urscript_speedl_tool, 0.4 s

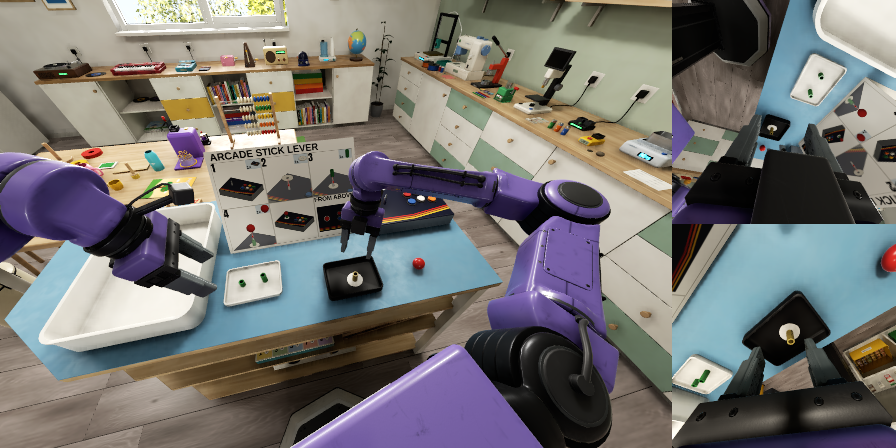R 54 474 352, -9 97 -24, 95 1 -32, 57. L -233 345 208, 31 94 15, -41 -1 91, 63. Head -26 47. Camera 575, 0 73 68, 100 0 0

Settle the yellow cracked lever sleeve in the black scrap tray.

speedl(in_tool([0.012, 0.008, 0.020, 0.03, -0.02, 0.09]), a=5) # right
rq_move(101) # right
speedl(in_tool([-0.145, -0.065, 0.172, -0.24, -0.40, -0.47]), a=5) # left
rq_move(117) # left
set_head([0.00, 0.00])
